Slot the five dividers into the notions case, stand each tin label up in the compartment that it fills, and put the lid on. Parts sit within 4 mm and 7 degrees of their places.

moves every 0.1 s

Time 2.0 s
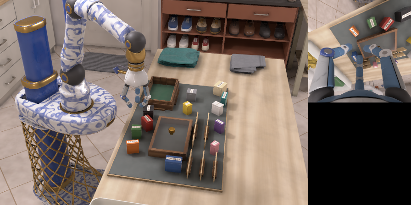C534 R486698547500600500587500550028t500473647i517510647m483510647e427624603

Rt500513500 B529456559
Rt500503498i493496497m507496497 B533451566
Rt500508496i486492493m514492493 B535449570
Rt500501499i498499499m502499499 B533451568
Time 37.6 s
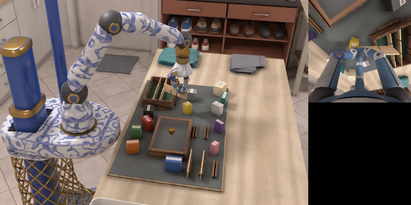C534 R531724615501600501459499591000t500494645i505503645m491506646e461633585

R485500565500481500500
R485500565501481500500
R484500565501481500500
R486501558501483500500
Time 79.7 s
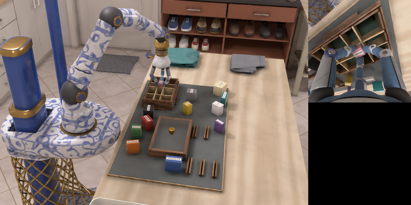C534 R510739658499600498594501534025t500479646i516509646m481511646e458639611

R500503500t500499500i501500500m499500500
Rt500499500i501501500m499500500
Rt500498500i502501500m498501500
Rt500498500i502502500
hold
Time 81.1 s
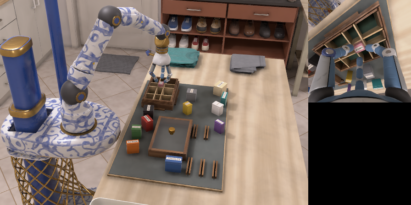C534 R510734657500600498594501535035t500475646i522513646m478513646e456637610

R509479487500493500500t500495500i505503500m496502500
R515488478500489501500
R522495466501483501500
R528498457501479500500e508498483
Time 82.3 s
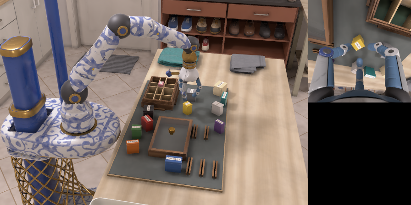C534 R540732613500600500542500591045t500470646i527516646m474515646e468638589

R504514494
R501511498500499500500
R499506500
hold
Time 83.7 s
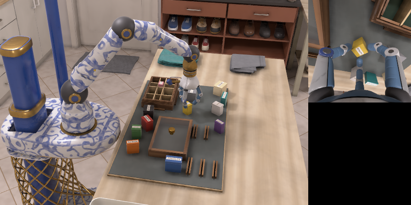C534 R541740612500600500541500591045t500470646i527516646m474515646e472641589

R500503500t500504500
Rt500504500i496498500m503498500
R499500500t500504500i497498500m503498500
Rt500499500i496498500m499500500
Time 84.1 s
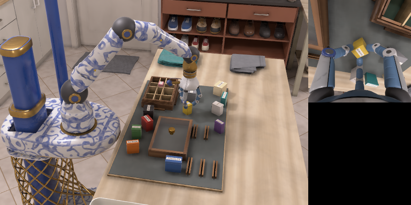C534 R541742612500600500541500591036t500474647i523513646m478513646e472641589

Rt500502499i497498499m503498499
Rt500506498i493496497m508495497
Rt500510497i490493495m513493495
Rt500510496i490494495
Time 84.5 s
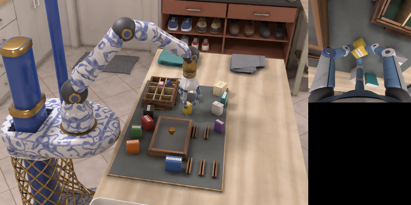C534 R540742612500600500541500591032t500475646i520512646m479513646e472641589

hold
Ri491495496m509492495
Rt500508497
R500499500
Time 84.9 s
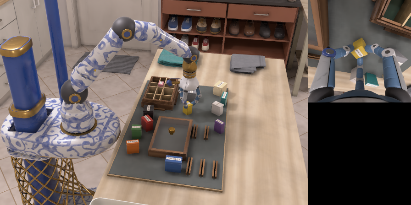C534 R540742612500600500541500591031t500476646i519511645m480513646e472641589

R500494500
R500487500
R498475502500499500500
R495465506500497500500
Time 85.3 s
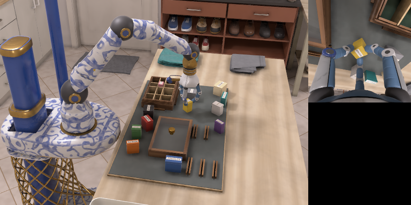C534 R540736612500600500540500592031t500476646i519511645m480513646e470640589

R488460515500494500500
R481464523499490500500
R473474533499485499500
R466486540500482499500
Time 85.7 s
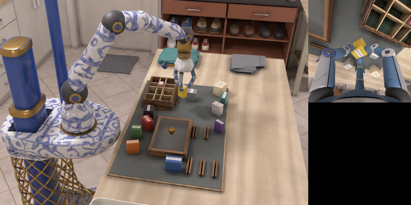C534 R534723619501600500530500595031t500476646i519511645m480513646e462634590

R462494544500480500500
R461498547499479500500i492496497m509491495
R461499548499479500500
R461500547500479500500
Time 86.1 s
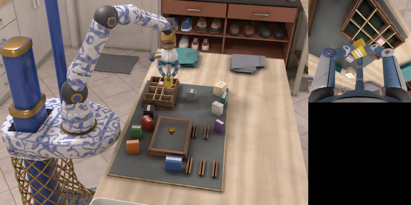C534 R516720641502600499496501600031t500476646i519512645m479512646e455631594

R465499542500481500500
R469500536500483499500
R476505527500487500500
R483509519500491500500
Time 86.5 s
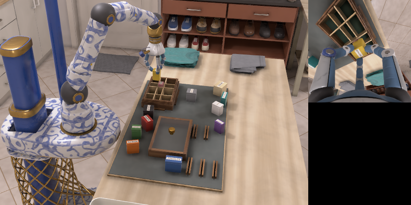C534 R504721655504600499474502596031t500476646i519512645m479512646e452631599

R492510510500496500500
R497509504
R499505500i494495497
R500502500
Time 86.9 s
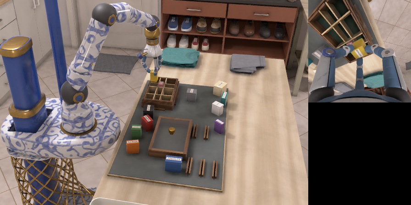C534 R501725659504600499469502595031t500476646i519512645m479512646e452632600

R500500500
hold
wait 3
R499503500499499500500
R499507500499498500500
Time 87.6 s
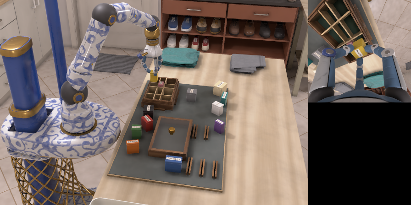C534 R500725659504600499468503595031t500476646i519511645m479512646e453632600

R500510500
R500512500500499499500
R500516500
R500520500t500509496m509490495
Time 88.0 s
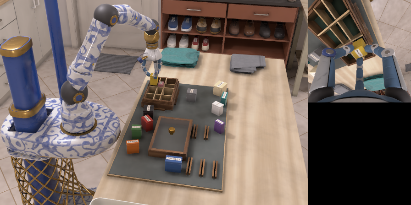C534 R500731659504600498466503594031t500476646i519511645m479512646e454633602

R500521499
R500518499
R499514500
R500511500t500508497i496497498m507493496
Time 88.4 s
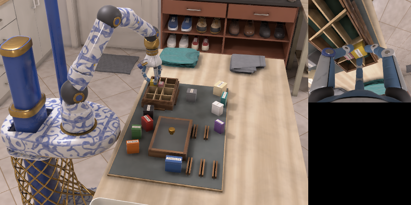C534 R500739659504600498467503594031t500475646i519511645m479511646e457635604

R500506500t500503499i499499499m502498499
R500503499t500499500i501500500m499500500
Rt500499500i501501500m499500500
R500500500t500498500i502501500m499500500
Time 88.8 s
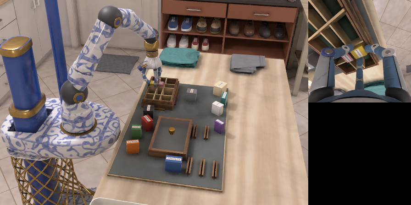C534 R500741659504600498467503594035t500473646i520512645m477513646e457635604

Rt500498500m499501500
hold
Rm499500500
Ri502501501m498501500
Rt500499500i503502501
Ri503502501
R500499500i503501501
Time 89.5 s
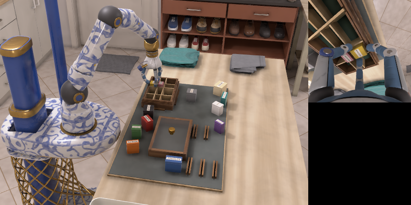C534 R500741659504600498467503594041t500471646i524514646m475514646e457635604

R500494500
R500487499
R501478498
R504472496500501500500t500502500i498499500m502499500
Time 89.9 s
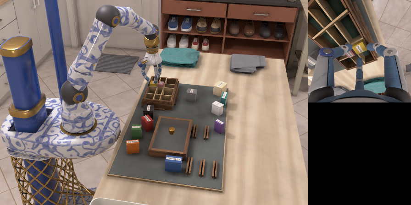C534 R501735659505600498467503594042t500471646i525514647m475514646e456634602

R510478488500503501500i496498499
R518487480500505501500t500505499i492496497m507496498
R527495470500507500500t500500501i499500500m501500500e502498491
R534498461500509500500t500503499i496498499m504498499e505499490
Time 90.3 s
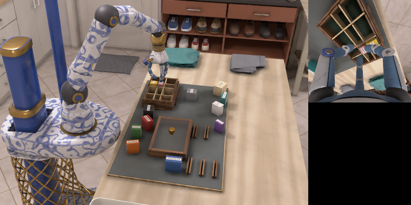C534 R510729649504600498475503597034t500474646i520512645m479512645e455632598

R538499456501510501500t500499501i503502502m498502502
R540500454501511501500m498501501
R541500453500511500500
R541500452500511500500
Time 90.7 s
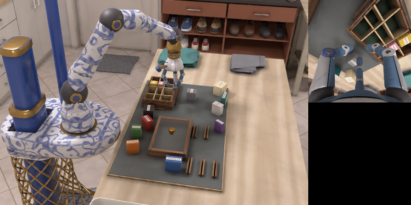C534 R527729629502600499490501600037t500473647i522513647m477513646e461634593

R541500452500511500500
R541500452500511500500
R542500453500511500500
R541500453500511500500
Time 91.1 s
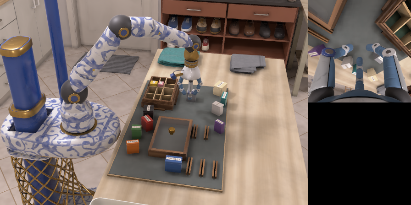C534 R544729610501600499506501600037t500473647i523513647m477513646e470638587

R541501452500511500500
R541501453500511500500
R540500454500511499500
R539500455500510499500
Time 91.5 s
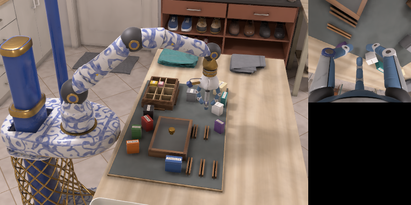C534 R562729590500600500522500597037t500473647i523513647m477513646e481648581

R533501461500509500500
R526503470500507500500
R518509480500505499500
R511514488500503499500
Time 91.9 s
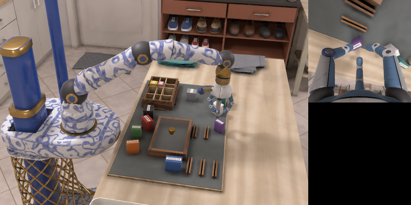C534 R571731579500600500531500595037t500473647i523513647m477513646e490660576

R505514495
R501511498
R499506500
hold
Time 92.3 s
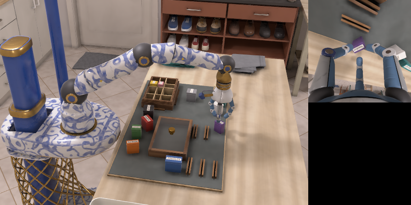C534 R572735578500600500532500595037t500473647i523513647m477513646e492662576

hold
R500500500
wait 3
R500502500
R500505500
R500508500
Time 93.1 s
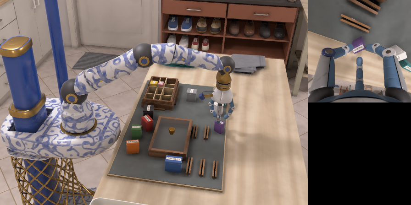C534 R572736578500600500532500595037t500473647i523513647m477513646e492662576

R500511500
R500511500
R500508500t500504500i497498500m502499500
R500505500t500506500i495497500m504498500
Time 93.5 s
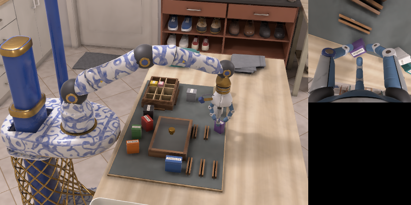C534 R572741578500600500532500595036t500474647i522513647m477513646e492664576

R500503500t500506500
Rt500506500i495497500m504498500
Rt500502499i498499499m501499499
Rt500505498i494496497m505496498
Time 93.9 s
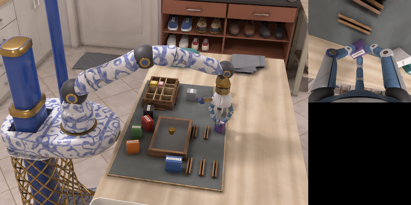C534 R572741578500600500532500595028t500479647i519511648m480512647e493664576

Rt500508496i489493494m510494495
Rt500510496i487492494m513492494
Rt500510495i489494494
Rt500507497i496497498m507494497
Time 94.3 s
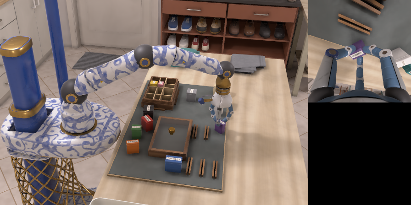C534 R572742578500600500532500595023t500480646i515509645m482511646e493664576

hold
hold
R500493500m507493496
R499484501
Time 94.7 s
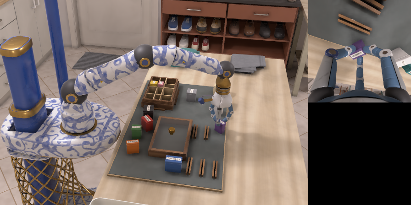C534 R572741578500600500532500595024t500480646i515509645m482512646e492664576

R496470503500501500500
R491460507500503501500
R481460515499508501500
R471466524499512500500i495497498m507492496
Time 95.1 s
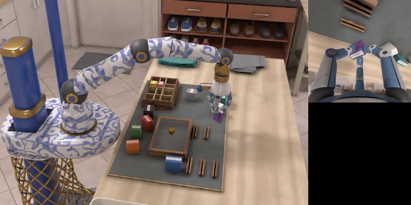C534 R568726581500600500537500593024t500480646i515509645m482511646e488656577

R459478533499516500500t500508496i494496497m508491495
R452489539499519500500t500509496i493496497m509490495
R449497542499520500500t500510496
R448499543499520501500m510490494
